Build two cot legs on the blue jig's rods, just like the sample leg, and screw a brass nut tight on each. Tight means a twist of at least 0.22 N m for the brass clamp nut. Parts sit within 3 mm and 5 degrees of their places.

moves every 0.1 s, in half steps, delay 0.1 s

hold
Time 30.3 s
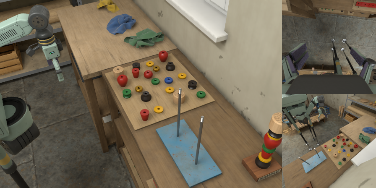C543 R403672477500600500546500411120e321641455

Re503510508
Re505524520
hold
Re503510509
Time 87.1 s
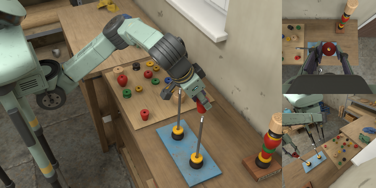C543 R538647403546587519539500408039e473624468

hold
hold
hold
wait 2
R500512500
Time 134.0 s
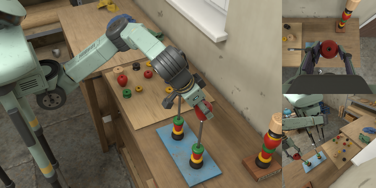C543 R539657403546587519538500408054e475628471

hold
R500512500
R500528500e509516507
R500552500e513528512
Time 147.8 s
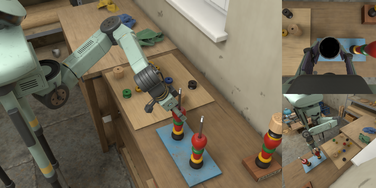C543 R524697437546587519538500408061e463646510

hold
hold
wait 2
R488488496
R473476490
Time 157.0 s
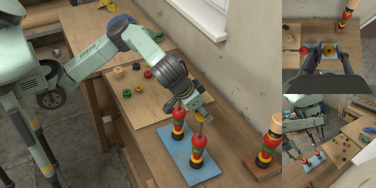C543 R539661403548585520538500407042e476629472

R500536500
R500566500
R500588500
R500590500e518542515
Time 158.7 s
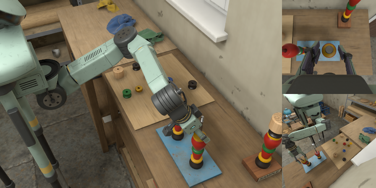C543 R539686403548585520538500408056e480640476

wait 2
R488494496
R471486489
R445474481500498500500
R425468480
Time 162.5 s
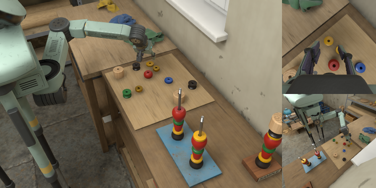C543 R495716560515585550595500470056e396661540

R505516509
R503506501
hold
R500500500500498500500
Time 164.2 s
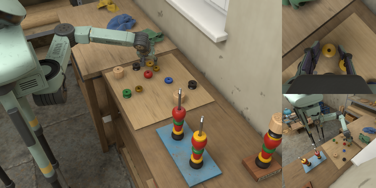C543 R498729567515585550595500470056e399668541

hold
hold
hold
hold
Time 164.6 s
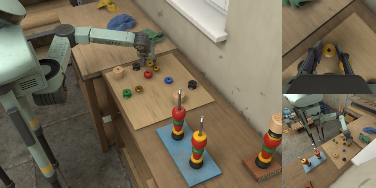C543 R498729567515585550595500470043e399669541

hold
hold
R500486500
R501466497
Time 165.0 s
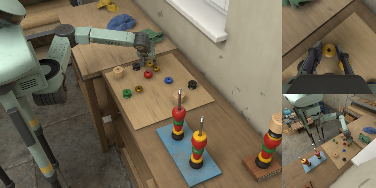C543 R498729567515585550595500470042e399669541

R502438487500502500500
R506424468500506500500
R511428441500512500500
R516440418500516500500
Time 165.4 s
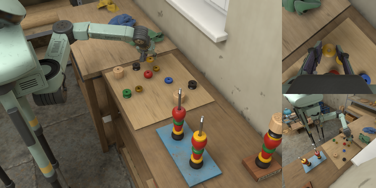C543 R499718564517585550595500468042e399662540

R518450407500518500500e515476495
R519452404500518500500e521480495
R518454407498518501500
R518452405498518501500
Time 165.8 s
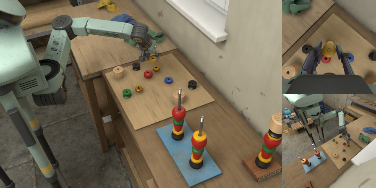C543 R503705543524585547589500455042e403654539

R518454405498518501500
R518454407500518500500
R519454404500520500500
R519452404500520500500
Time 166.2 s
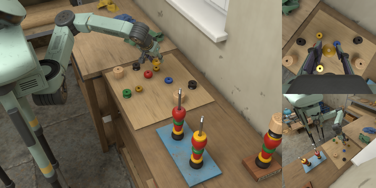C543 R508694522530585543582500443042e410647536

R518454407498518501500
R518454407498518501500e548476481
R518454407500518500500e552476478
R518452405500518500500e554472473
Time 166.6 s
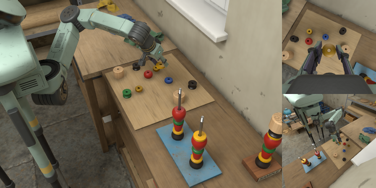C543 R511685504535585539575500433042e417643534

R517452403500518500500
R518454405498518501500
R519452404498520501500
R518454407500520500500e564490465
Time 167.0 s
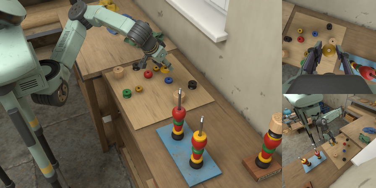C543 R515675483540585534565500424042e429636527

R519452402500520500500e573500462
R520454406500518500500e567492455
R518454407499518498500e554478449
R516452407499518498500e547472446
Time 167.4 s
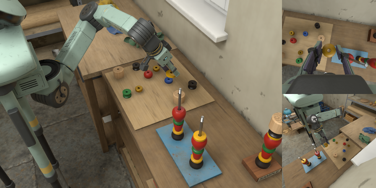C543 R520665463544586528553500415042e444633518

R515454410500518500500
R515460416500516500500
R513470434499512498500e539498459
R509480459499508498500e538518474
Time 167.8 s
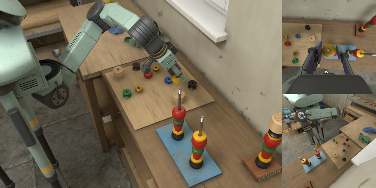C543 R524654442547585522541501409042e456627504

R505492483e524518490
R501498496500502500500
hold
hold
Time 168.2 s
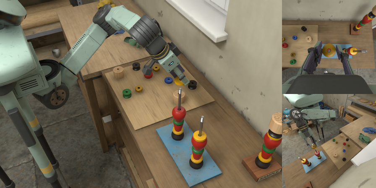C543 R525652438548585520538500408042e459630503

hold
hold
hold
R500514500
R502528499
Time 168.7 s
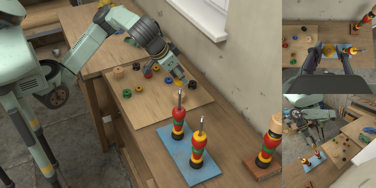C543 R525653438548585520538500408042e459630503

R502534499
R500534500
R500526500
R500516500
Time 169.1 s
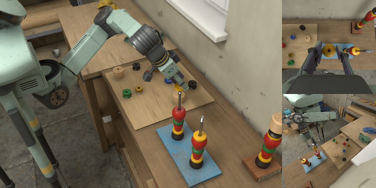C543 R525660438548585520538500408042e459632504

hold
R500504500
hold
hold
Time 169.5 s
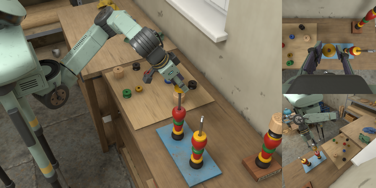C543 R525661438548585520538500408042e460633505

R500516500
R500536500
R500564500
R500584500
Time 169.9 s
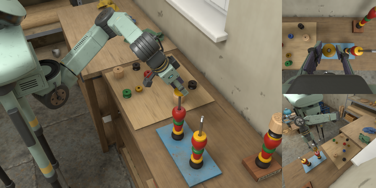C543 R525666438548585520538500408042e460635506

R500588500
R500578500e511538513
R500552500
R500530500
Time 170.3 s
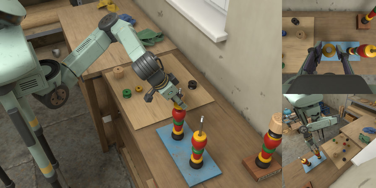C543 R525685438548585520538500408042e462643509

R500512500
hold
hold
R500500500500500500513
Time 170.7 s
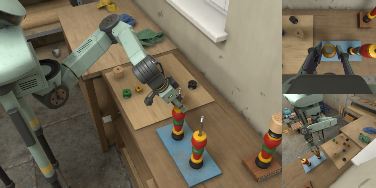C543 R525686438548585520538500408042e462644509

hold
hold
hold
hold
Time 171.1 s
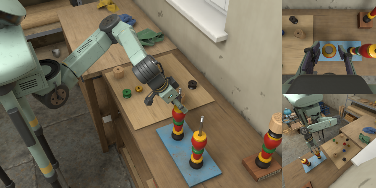C543 R525686438548585520538500408056e462644509

hold
R490490495
R476478491
R461464486
R453458487
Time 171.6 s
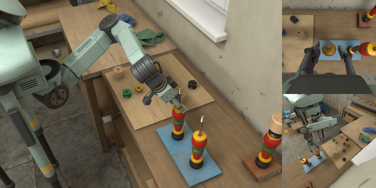C543 R523684437548585520538500408056e462642509

R461472503
R473496526
R490522556
R500536578e456544562
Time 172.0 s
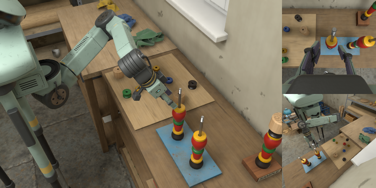C543 R514679438549585520538500408056e458639511

R508542588499500503500
R515542592
R522542594
R529540594
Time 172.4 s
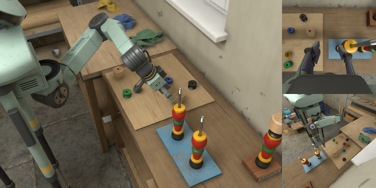C543 R516688458548586520538500408056e444651527

R534538592
R537536589
R542536589500500500500
R544534589e472538518
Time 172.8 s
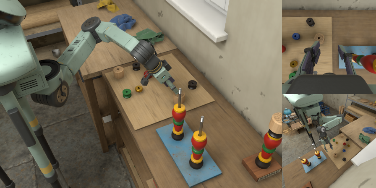C543 R522696476547586520538500408056e436658532

R546534588e476540517
R546534588500498500500
R546534588
R547536585500500500500
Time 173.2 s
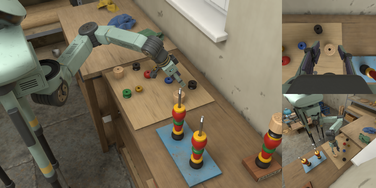C543 R531703495547586519538500408056e431665536

R548540576
R546546564500500500500
R535542539
R522532515
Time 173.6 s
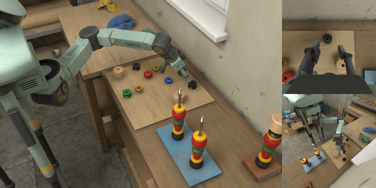C543 R541712512546587519538500408056e430671536

R512516504
hold
hold
R499500498
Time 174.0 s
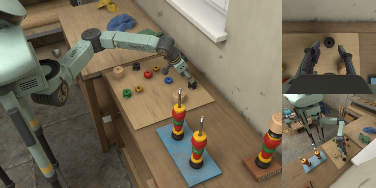C543 R544716514546587519538500408056e432673536

hold
hold
hold
R507512502
R515528505
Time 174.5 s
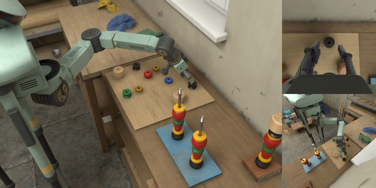C543 R544716514546587519539500408056e432673536

R524544509
R527552510e520534491
R522542507
R515526505500500500478
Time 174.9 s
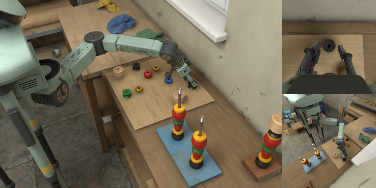C543 R549726516546587519538500408056e436679534

R507512502
R503506501
hold
hold
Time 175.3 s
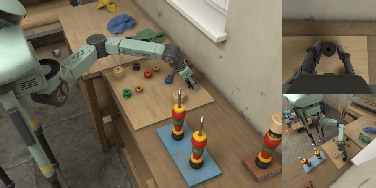C543 R550729516546587519538500408044e436680534

hold
hold
hold
R500484500
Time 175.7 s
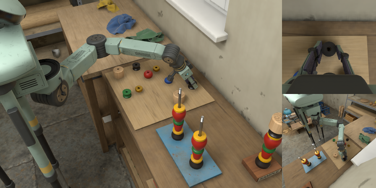C543 R550729517546587519538500408042e436680534

R499466498
R498438488
R496422472
R494420445
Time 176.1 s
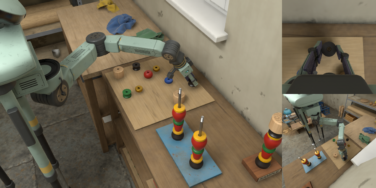C543 R550722516546587519539500408042e437676534

R491434425
R490442412e531466481
R490444412e534470477
R490444410
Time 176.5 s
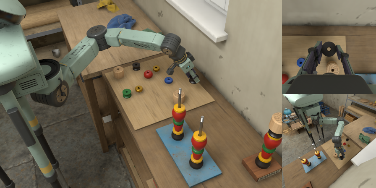C543 R548705499546587519539500408042e443665530

R488444411
R488446411
R490446412
R490444410500500500500
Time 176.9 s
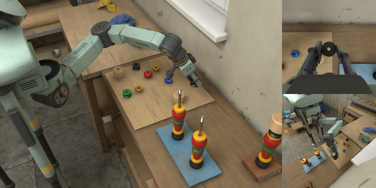C543 R546694482546587519539500408042e449659525

R489444408e542464456
R490444410e542464451
R490444410e541462448
R489444413
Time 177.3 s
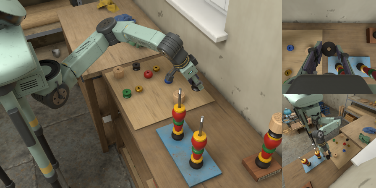C543 R545682462546587519539500408042e458650516

R488444411
R490444410
R489444408
R490446410
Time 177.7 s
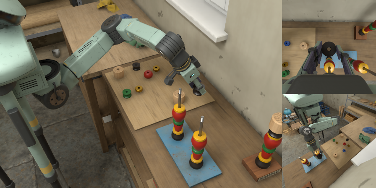C543 R543670443546587519539500408042e466641503

R489446408
R489450408
R489454408e523474420
R489458407e520478417
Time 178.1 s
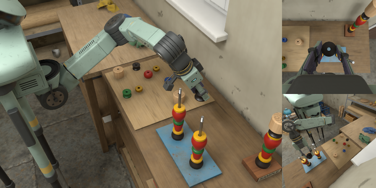C543 R540657421546587519539500408042e473632483

R489464413e515480421
R491474433
R496484459
R498494482
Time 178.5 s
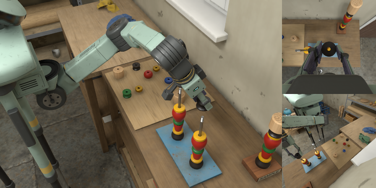C543 R539651404546587520539500408042e476628469

hold
R500500500
hold
hold
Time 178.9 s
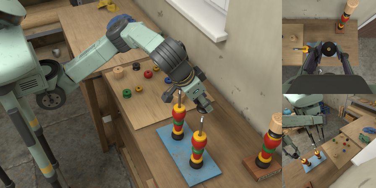C543 R538650403546587519539500408042e476628469

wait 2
R500516500
R502534499
R502542499
R500540500
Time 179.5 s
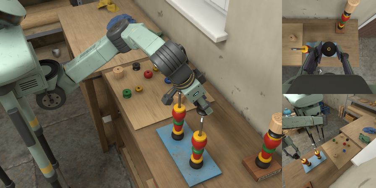C543 R539655403546586519539500408042e477630470

R500530500
R500518500
hold
R500504500
